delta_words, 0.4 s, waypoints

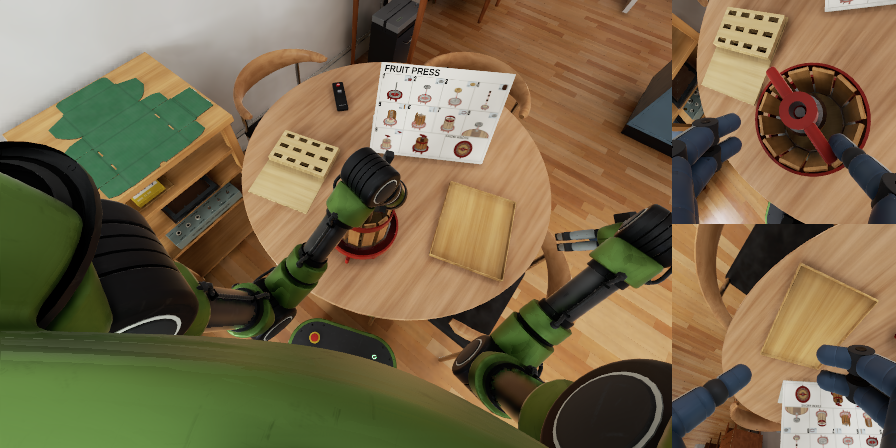R 552 621 250, -4 95 32, -100 -1 -10, 52, tips 0 -35 132, 12 34 133, -12 34 133. L 70 612 365, -23 86 45, 95 31 -10, 78, tips 0 49 146, 12 -46 147, -12 -45 147. Base. Camera 1619, 0 91 43, 100 0 0

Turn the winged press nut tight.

R right 0 close 1t500500500i500501500m500500500 L left 7 down 1 near 7 tipaway 0 close 15t500496500i500501501m500500500 B500500500
